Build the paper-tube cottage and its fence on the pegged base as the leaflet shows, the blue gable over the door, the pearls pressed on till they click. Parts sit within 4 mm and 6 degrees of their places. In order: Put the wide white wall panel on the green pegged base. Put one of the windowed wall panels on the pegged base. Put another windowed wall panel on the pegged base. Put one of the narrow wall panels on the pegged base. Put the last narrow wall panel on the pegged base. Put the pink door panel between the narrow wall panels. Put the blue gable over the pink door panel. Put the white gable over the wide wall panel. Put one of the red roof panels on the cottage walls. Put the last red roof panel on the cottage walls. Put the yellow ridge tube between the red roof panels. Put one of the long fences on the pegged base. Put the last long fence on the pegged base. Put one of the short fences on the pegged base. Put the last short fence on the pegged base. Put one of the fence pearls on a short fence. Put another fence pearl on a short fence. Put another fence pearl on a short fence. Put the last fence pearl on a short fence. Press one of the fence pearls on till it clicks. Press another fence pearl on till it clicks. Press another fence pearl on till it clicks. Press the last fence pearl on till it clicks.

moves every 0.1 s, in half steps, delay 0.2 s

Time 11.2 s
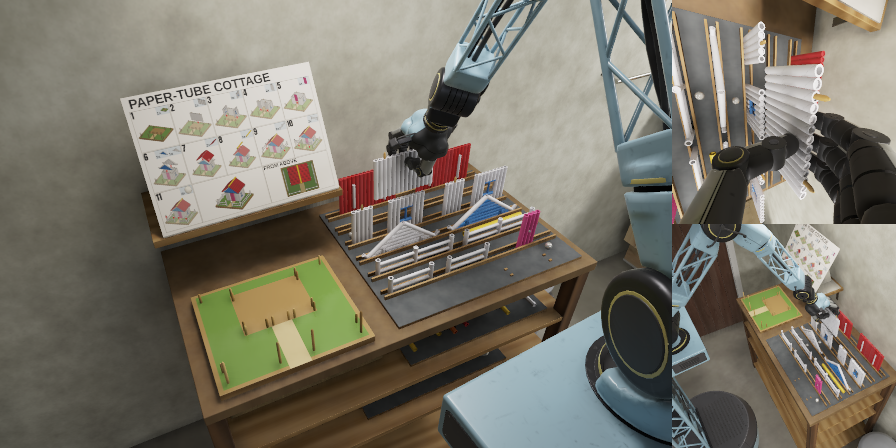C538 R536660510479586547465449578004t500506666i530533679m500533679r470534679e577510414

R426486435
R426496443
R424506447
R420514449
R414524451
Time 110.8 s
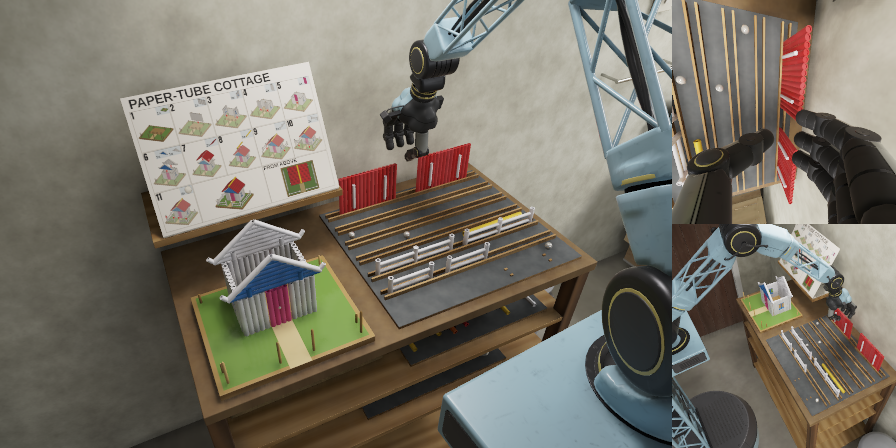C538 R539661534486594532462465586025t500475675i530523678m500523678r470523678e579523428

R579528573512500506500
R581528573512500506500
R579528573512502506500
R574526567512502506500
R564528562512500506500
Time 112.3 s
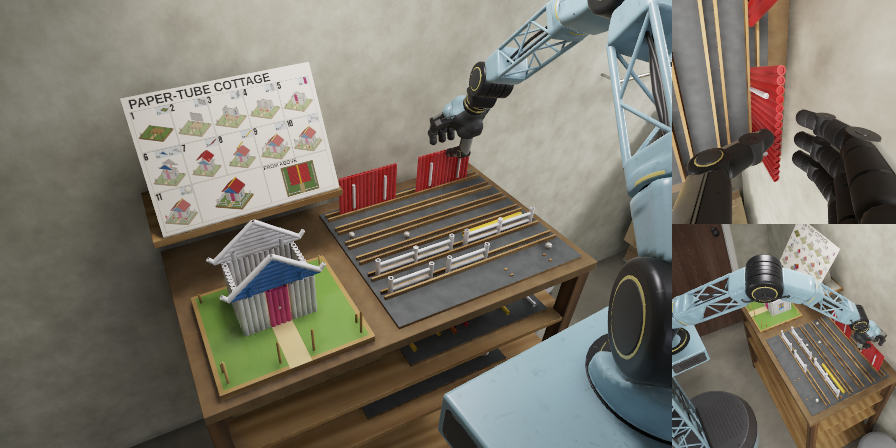C538 R572677565480586547465449579025t500475675i530523678m500523678r470523678e608547444

R500544498496500498500
R502526494490500496500
R504506492486500493500
R506494490482500491500
R504492488480500491500
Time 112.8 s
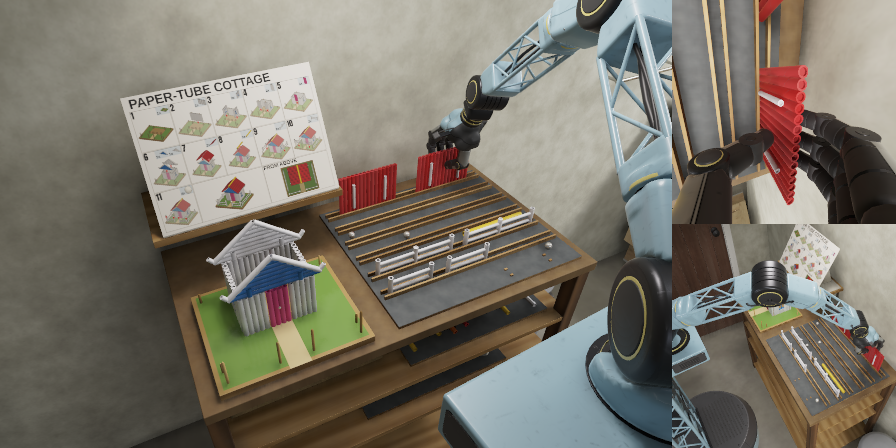C538 R572687564481589542464454581025t500475675i530523678m500523678r470523678e607553447

R504494490480500491500
R504496490480500491500
R504496492482500491500
R504494494486500493500
R502496496492500496500
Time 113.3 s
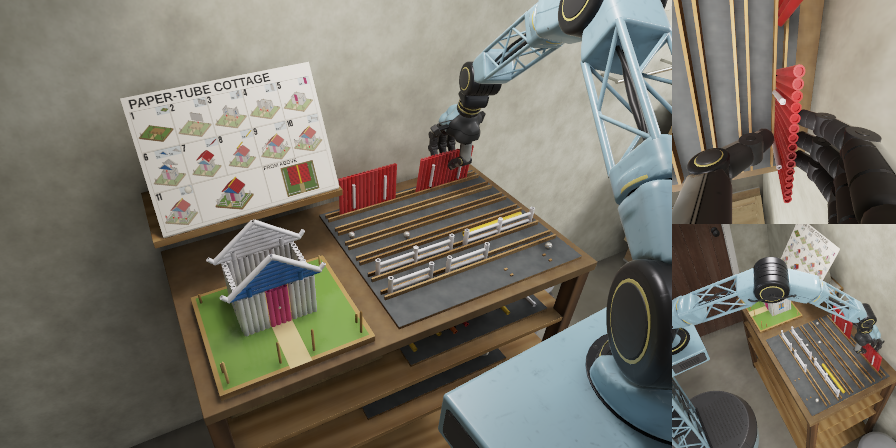C538 R573686561488596527461471587025t500475675i530523678m500523678r470523678e600554449

R502498498496500498500
hold
hold
Ri500498500m500499500r500498500
Rt500504500i500495500m500496500r500495500
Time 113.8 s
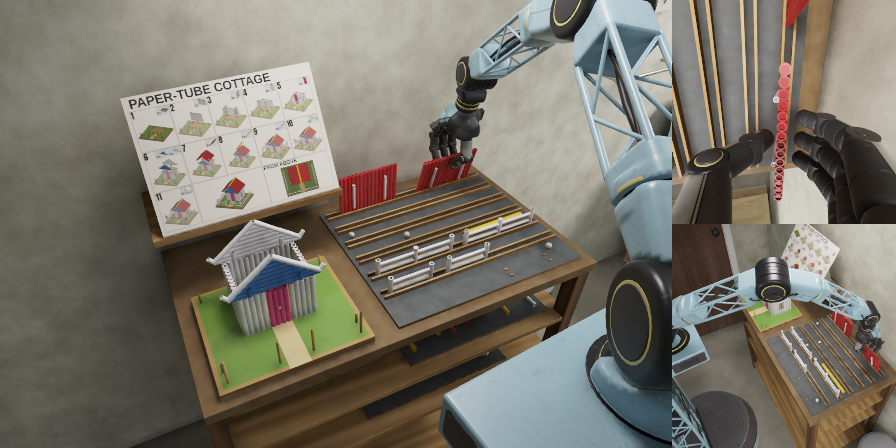C538 R574685560491597521461477589025t500475675i530523678m500523678r470523678e597556450

hold
Ri500495500m500496500r500495500
Rt500504500i500495500m500496500r500495500
Ri500495500m500496500r500495500
Rt500504500i500495500m500496500r500495500
Rt500504500i500495500m500496500r500495500
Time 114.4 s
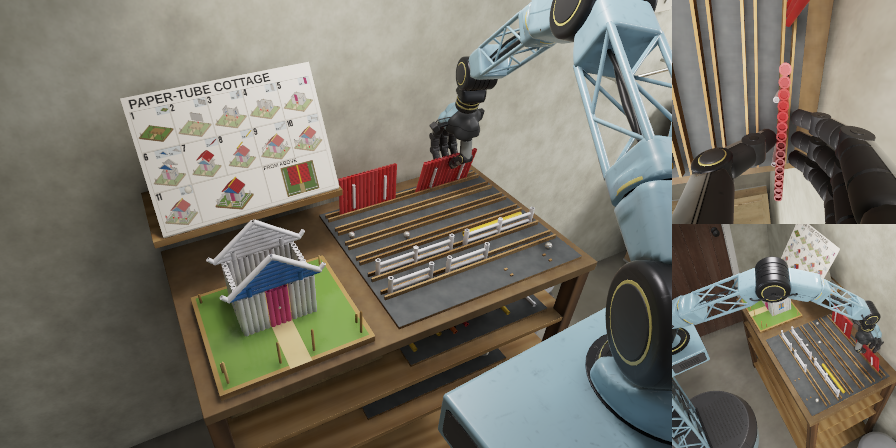C538 R574685560491597521461477589017t500479675i530517678m500519678r470517678e597556450

Rt500499500i500495500m500496500r500495500
Ri500500499m500496501r500500499
Rt500499500i500501499m500496500r500501499
Rm500495500
Rt500502499i500499500m500499499r500499500
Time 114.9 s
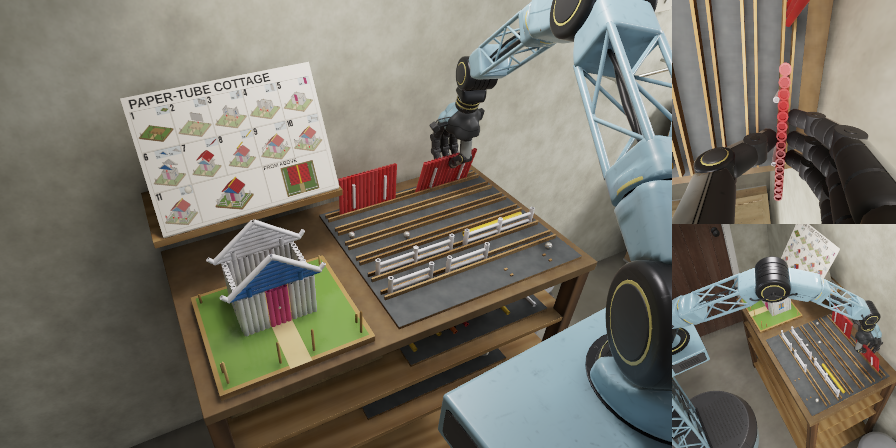C538 R574685560491597521461477589011t500479676i530512679m500513678r470512678e597556450

Rt500507497i500496499m500497498r500496499
Rt500512495i500493498m500495497r500493498
Rt500513495i500493498m500493497r500493498
R500494498
R500474494
R497450484500498500500
R483436467502494504500
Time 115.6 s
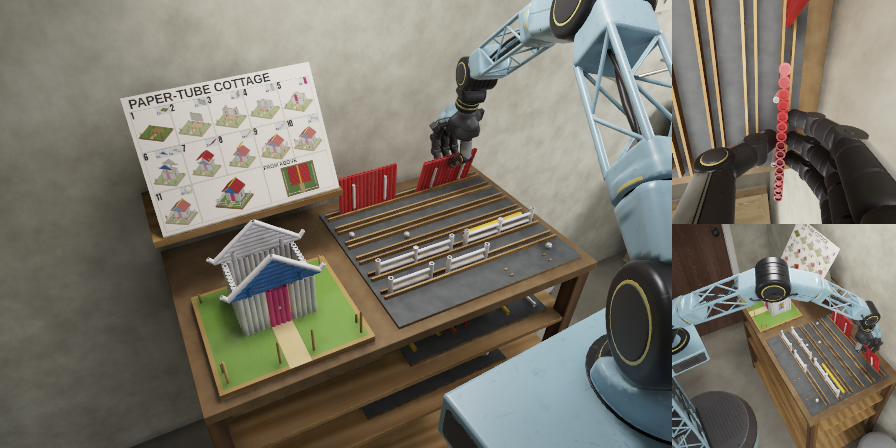C538 R574685560491597521461477589007t500481675i530511678m500511678r470511678e597556450

R464436447502488506500
R448442434502482508500
R435444426502478510500
R431446422502476512500
R431446420502476512500
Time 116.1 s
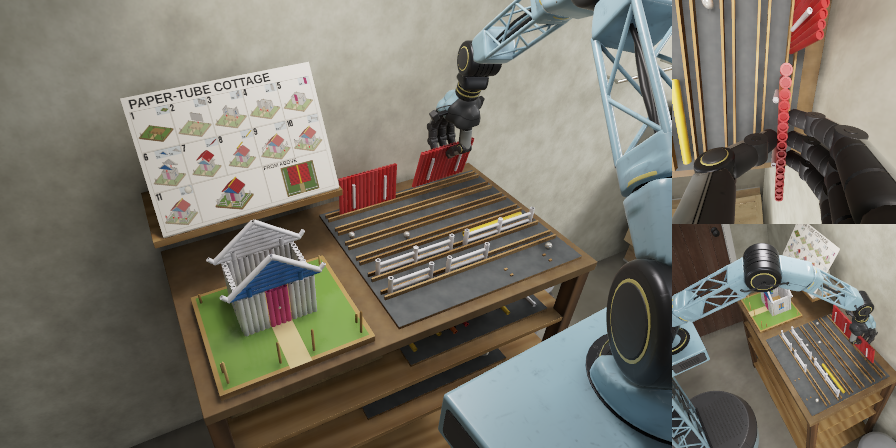C538 R568671551486596523455473585007t500481675i530512678m500512678r470511678e600541441

R431448420502476512500e534450457
R431448422502476512500
R431448424502476512500
R429448422502476512500
R429448422502476512500
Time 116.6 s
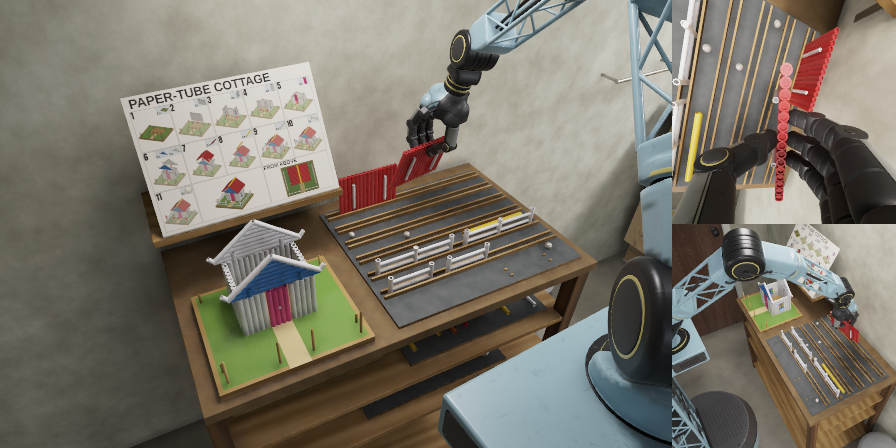C538 R550658531473594522441466573007t500481675i530512678m500512678r470511678e606526430

R431446422502476512500
R431446422502476512500
R429448424502476514500
R429450424502474514500
R429452424502474514500
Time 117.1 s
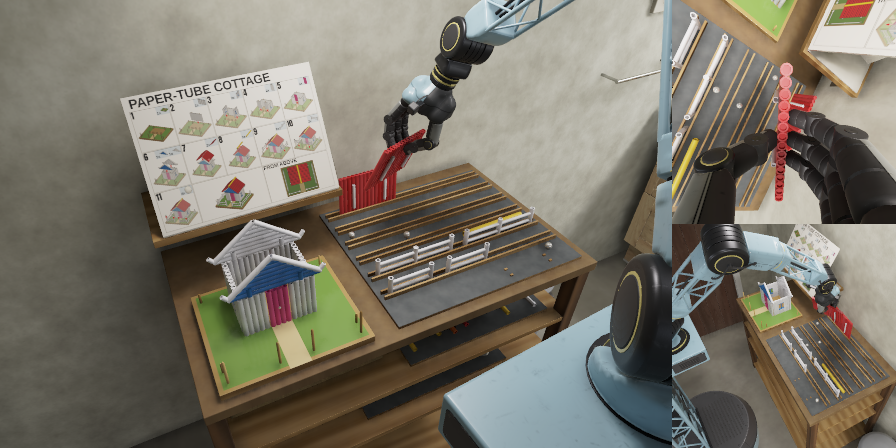C538 R532645511460590518431458559007t500481675i530512678m500512678r470511678e610516419

R425458423502474514500
R421464423504472514500
R419472425504470514500
R415478427505468516500t500510497i500493497r500493497
R411488427505468516500
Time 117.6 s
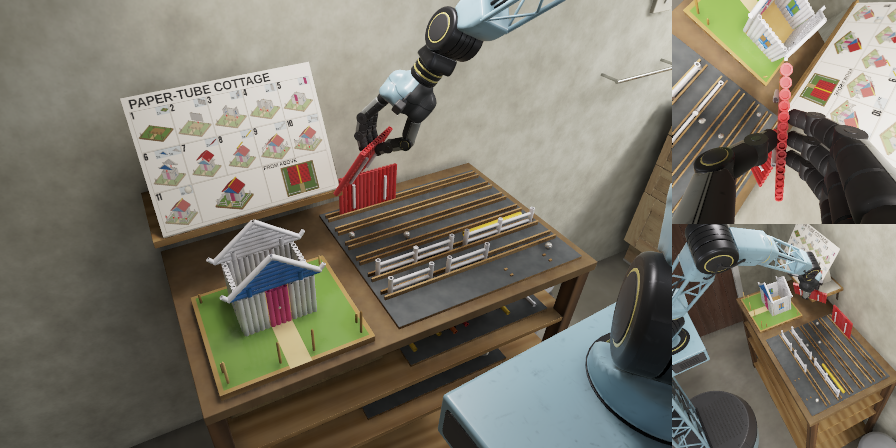C538 R515634493449585512425449543007t500481675i530512678m500512678r470511678e616512413

R411496429505468516500
R408506431505466518500
R408512433505466518500
R408520437505466518500
R408526437505466518500
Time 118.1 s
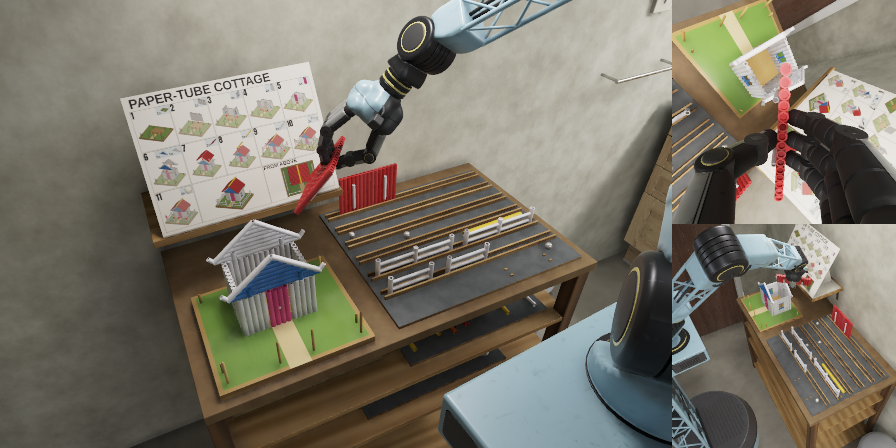C538 R490631472436577499424437516007t500481675i530511678m500511678r470511678e618519420

R406530439505464518500
R408530441505464518500
R408534441507466518500
R412542443507468516500
R430558454504474512500
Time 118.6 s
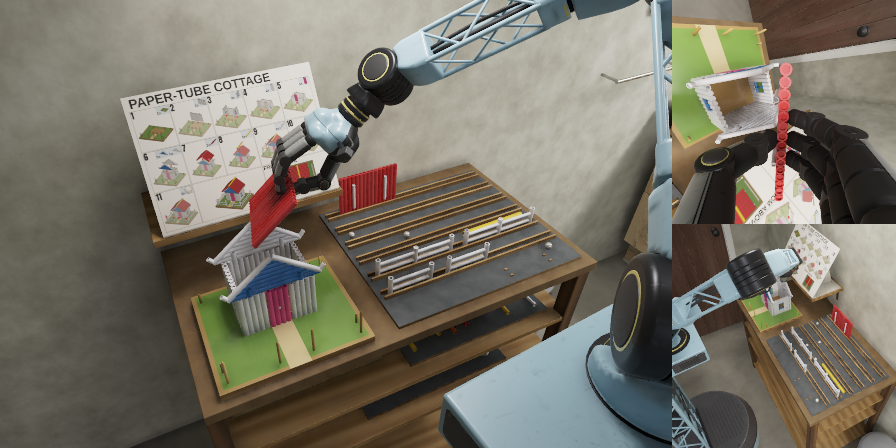C538 R466637456429568481433427490007t500481675i530511678m500511678r470511678e614539438

R451574468502482510500
R475574483
R494562492500498502500
R500534498
hold
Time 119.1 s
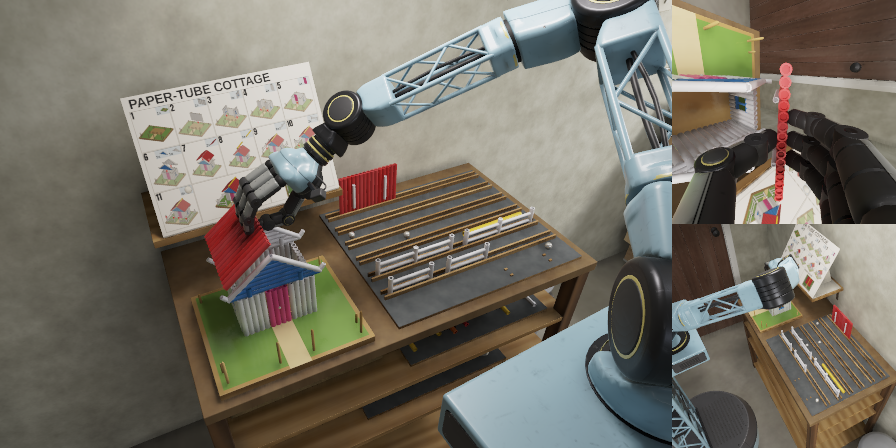C538 R450653446428562468443421475007t500481675i530511678m500511678r470511678e604560451

hold
hold
R502500500
R502504502500500502500
R502510502500498502500
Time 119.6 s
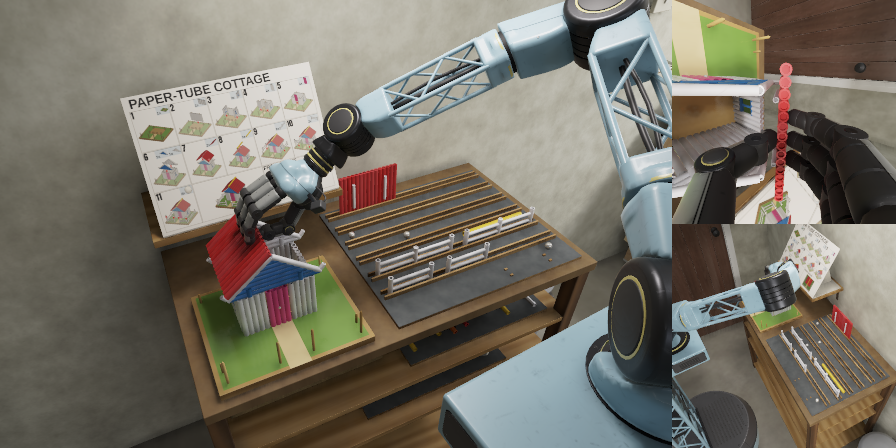C538 R450657446428562469443421475007t500481675i530511678m500511678r470511678e603563452

R502512502
R500512502498498502500
R500512500
R500512502
R500510500
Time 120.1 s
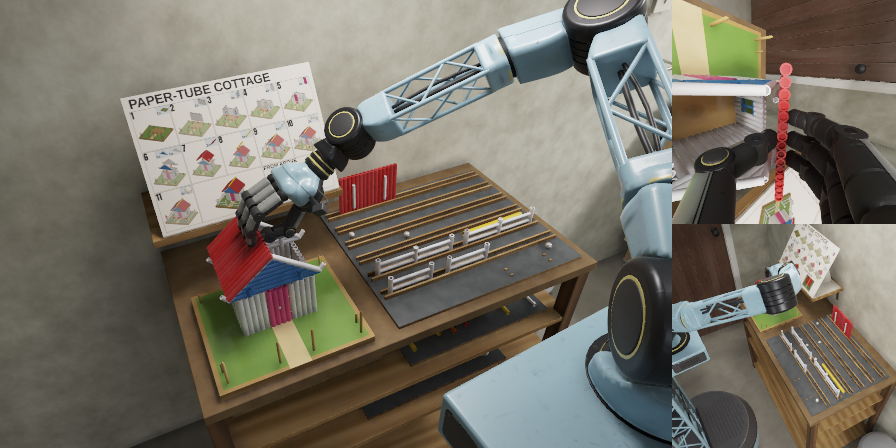C538 R451659446428561467445421475007t500481675i530511678m500511678r470511678e604567453

R500506500
hold
hold
hold
Rt500508498i500494498m500496499r500494498
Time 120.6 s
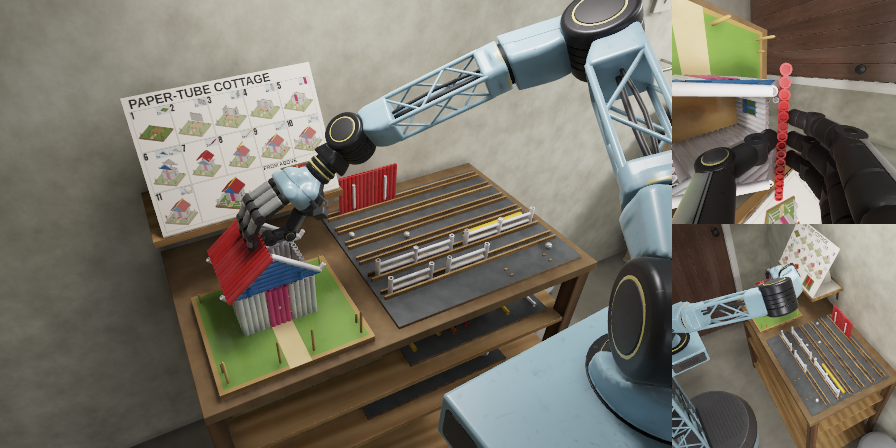C538 R451661446427560467445420475007t500481675i530511678m500511678r470511678e604569454

Rt500503499i500498499m500499499r500498499
Rt500499500i500501500m500501500r500501500
hold
Rt500499500i500501500m500501500r500501500
Rt500499500i500501500m500501500r500501500
Rt500497500i500503500m500503500r500503500
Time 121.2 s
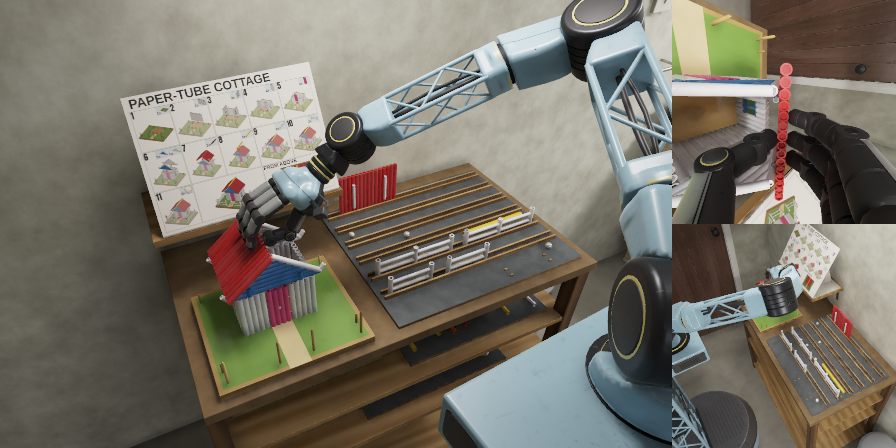C538 R451661446427560467445420475010t500480676i530513678m500513678r470513678e604569454

Rt500493500i500508500m500508500r500508500
Ri500509500m500509500r500509500
hold
Rt500499500r500504500
Rt500501500
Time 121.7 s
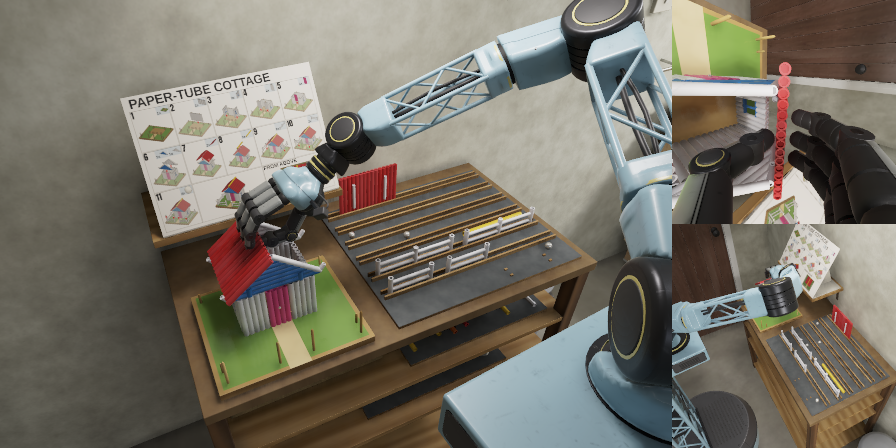C538 R451661446427560467445420475022t500474676i530519678m500519678r470519678e604569454

R504498500t500502500
R520484509502500500500
R539468523504498498500
R549462534512492496500
R547466540518484493500
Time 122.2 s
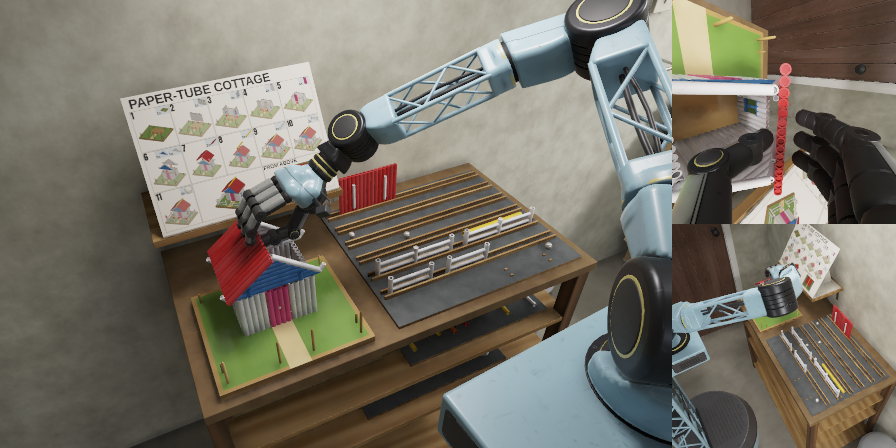C538 R452660447427561467445420475026t500474676i530523678m500523678r470523678e605568453

R544472546524478491500
R546474550528476489500
R548472552530474487500
R548472552530474487500
R546474552530474489500
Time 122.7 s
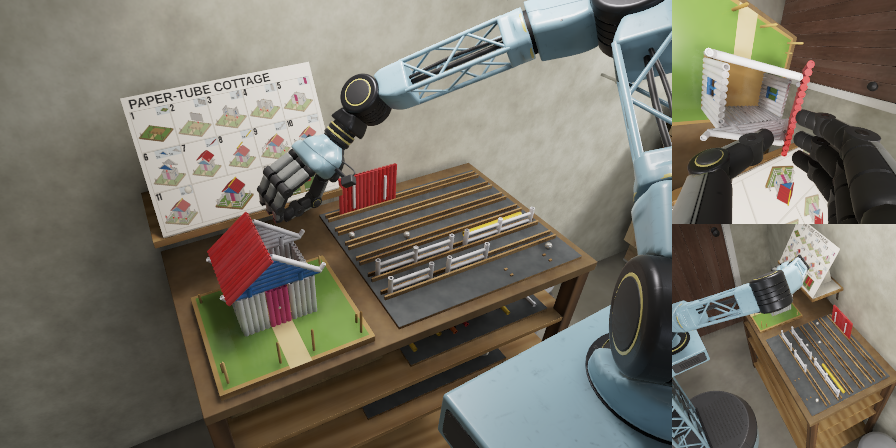C538 R466652459437571469446431452025t500475676i530523678m500523678r470523678e611557449

R548474550530474489500
R548474552530476487500
R546476552530476487500
R544482552530476487500
R544486554530474489500
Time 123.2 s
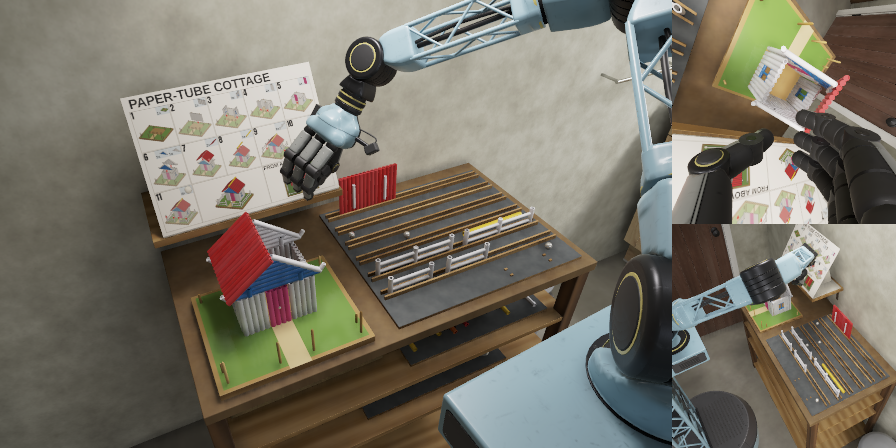C538 R479645472451584477453453425025t500475676i530523678m500523678r470523678e611547443

R544492556530474489500
R542498559530476489500
R540508559530476487500
R536512561532476487500
R536520563532476489500
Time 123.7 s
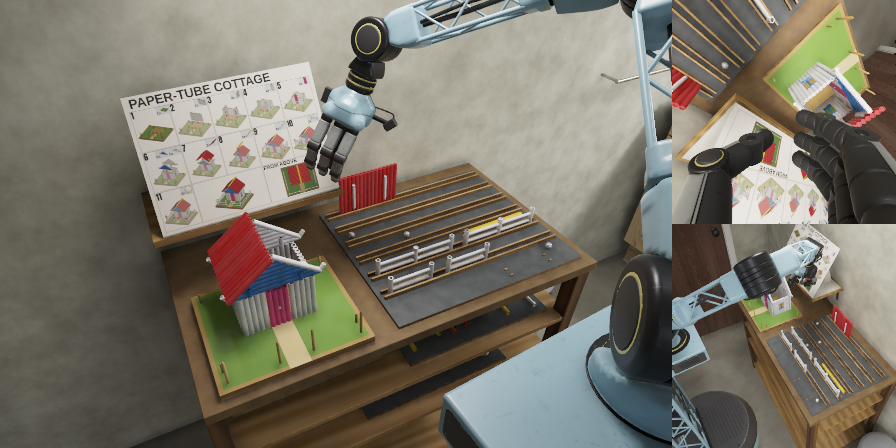C538 R490643487463593490469478408025t500475676i530523678m500523678r470523678e610541440

R536526563530476489500
R536534565530476489500
R532540569530476489500e492512508
R528548569532476489500e490516512
R529554571532476489500
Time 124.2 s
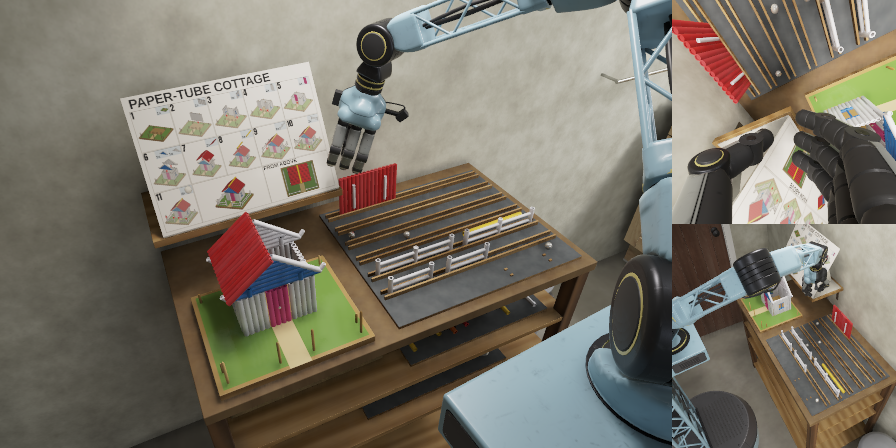C538 R500649504473596508490505401025t500475676i530523678m500523678r470523678e609540439

R529558571532474489500
R529562571532476489500
R529564573532476489500
R527562573532476489500
R529560571530476489500e487528516
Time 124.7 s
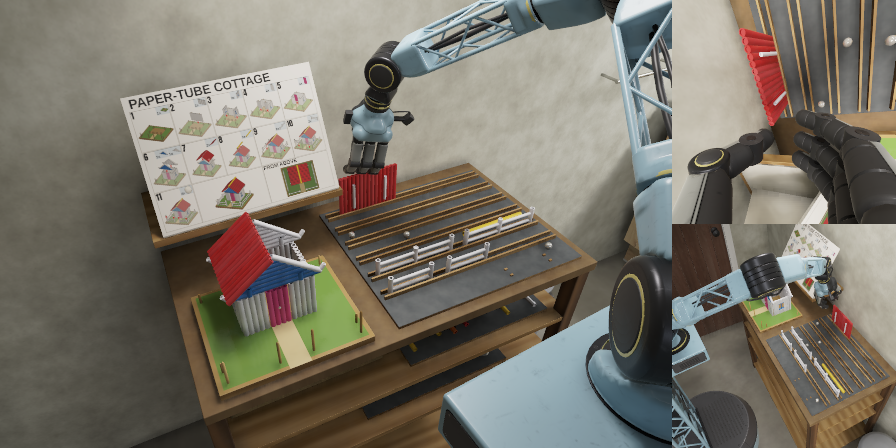C538 R508663523479594528513531406025t500475676i530523678m500523678r470523678e606545443

R528558567528478491500
R522550551522482493500
R511540532516488495500
R504522514
hold
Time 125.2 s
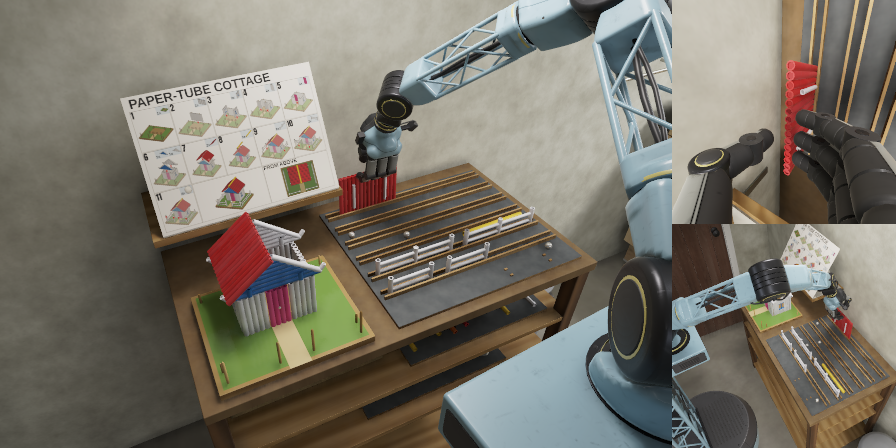C538 R514677539480588543534548419025t500475676i530523678m500523678r470523678e603552447

R500500502502500500500
hold
hold
R500522498
R502544498502500500500
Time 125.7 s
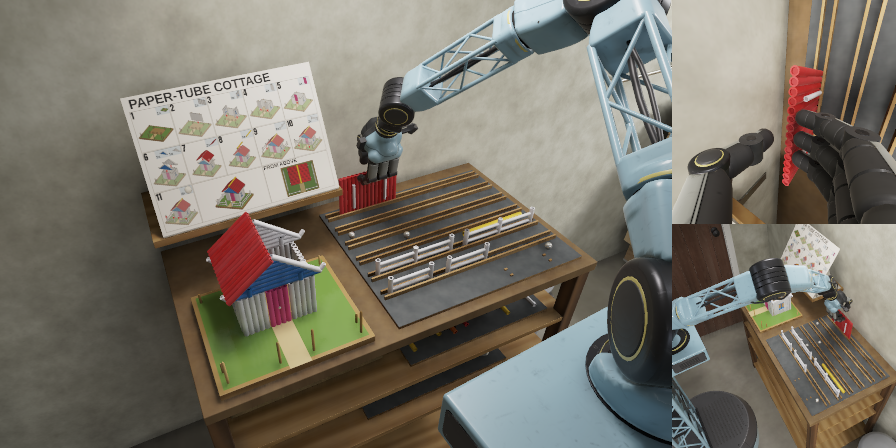C538 R514679541480587546535550421025t500475676i530523678m500523678r470523678e601553448

R502548496498502498500
R502532494492502496500
R506510492484500493500
R506498490480500491500
R506490488478500489500
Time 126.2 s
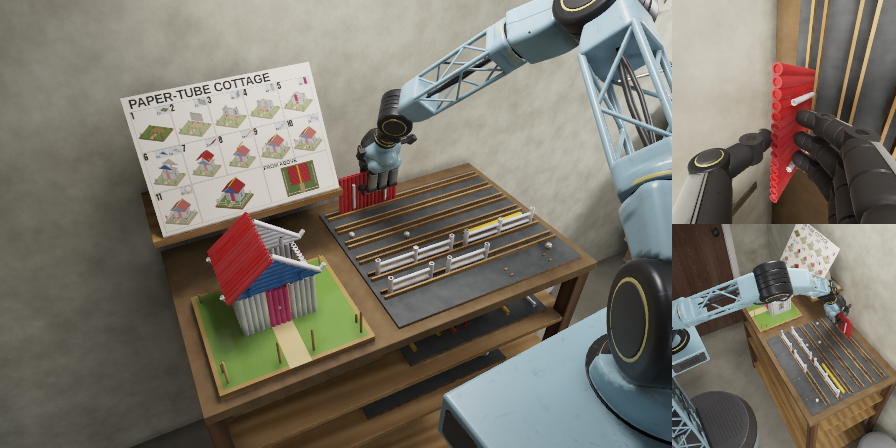C538 R515687539482588543535547419025t500475676i530523678m500523678r470523678e599557450

R505490486476500489500
R506492490478500491500
R504494492482500493500
R502496494
R500496496496500498500
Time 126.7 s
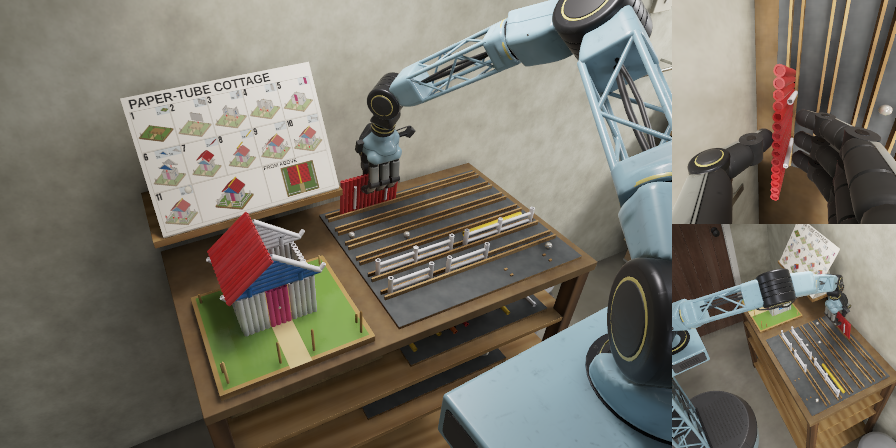C538 R517685536489596525538527412025t500475676i530523678m500523678r470523678e601563452

hold
hold
Rt500501500i500498500m500498500r500498500
R500500500t500505500i500495500m500495500r500495500
hold
Rt500505500i500495500m500495500r500495500
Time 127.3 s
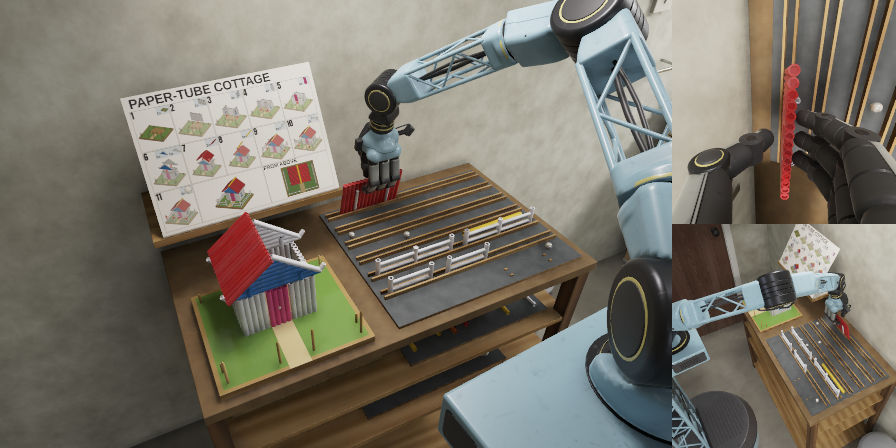C538 R517685535491597522539524411025t500475676i530523678m500523678r470523678e600564453

Rt500505500i500495500m500495500r500495500
Rt500505500i500495500m500495500r500495500
Rt500505500i500495500m500495500r500495500
Rt500499500i500495500m500495500r500495500
Rt500503499i500498499m500499499r500499499
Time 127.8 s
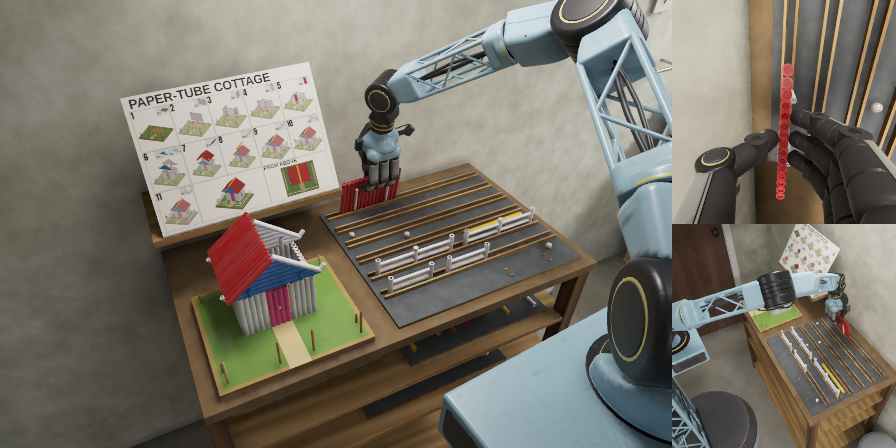C538 R517685535491597522539524411011t500481676i530515678m500515678r470515678e600564453

Rt500508496i500497498m500497498r500497498
Rt500514494i500496497m500496497r500496497
Rt500514495i500494498m500494498r500494498
R500496500t500513495i500494498m500494498e506504500
R502476494r500494498
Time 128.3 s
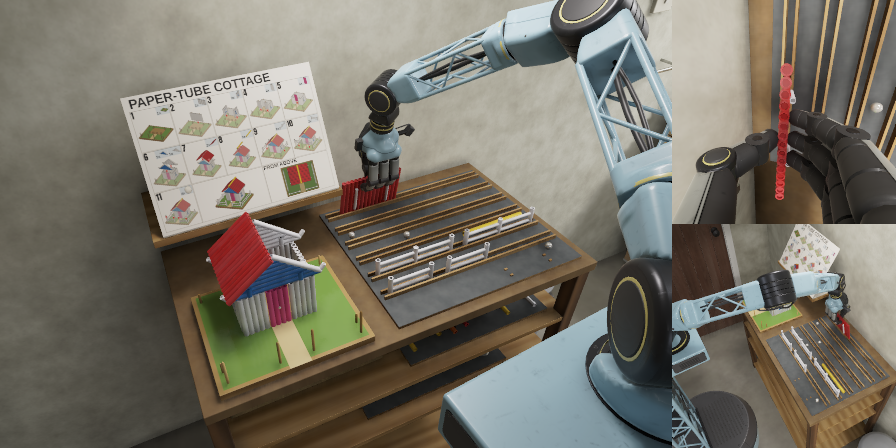C538 R517685535491597522539524411008t500483675i530514678m500514678r470514678e600564453

R505456484500502500500
R511450464502510500500i500493497
R516462441502518498500
R519478423504528498500e497420462
R521486409504534498500e487418458
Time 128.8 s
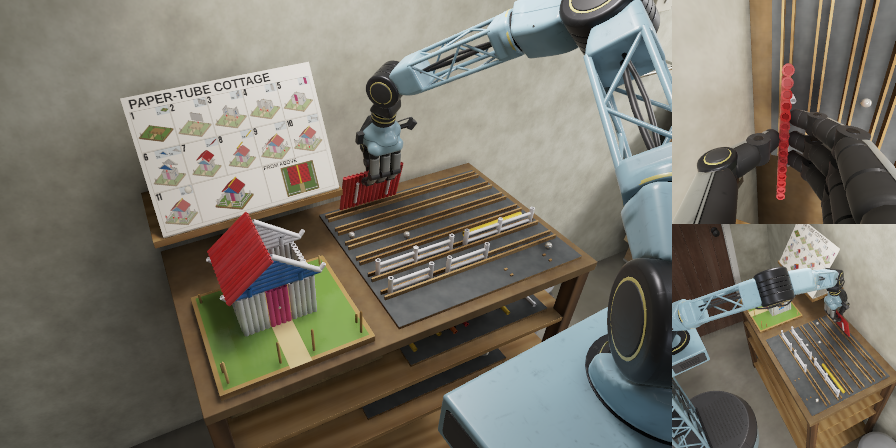C538 R518678532491597523536524410007t500484675i530514678m500514678r470514678e602558450

R523492401504538498500e476418457
R521492401504538498500
R515492405504538496500
R507490410502538496500
R493484416502538496500e451452462
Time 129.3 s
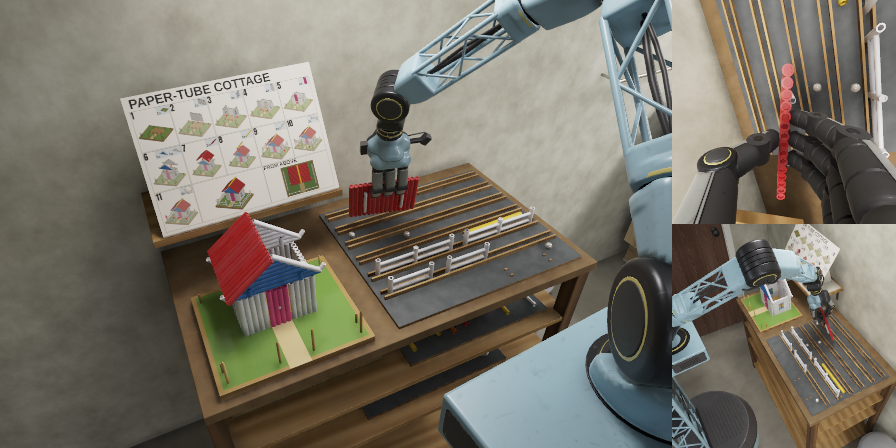C538 R523675510500596529510529405007t500484675i530514678m500514678r470514678e598537439

R483482421504538496500e449460466
R469478425504538496500
R455474430504538498500
R444470436504540498500
R434468440504540496500
